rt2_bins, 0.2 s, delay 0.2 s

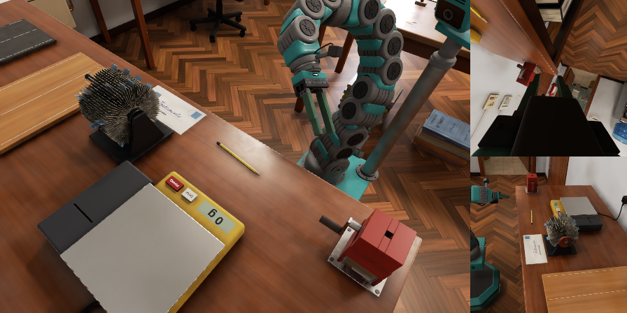R 343 18 946, 48 72 -50, -87 36 -33, 34. Camera 833 139 1407, -50 -38 -78, -63 77 2

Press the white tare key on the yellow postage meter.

0 155 108 142 102 118 119 254
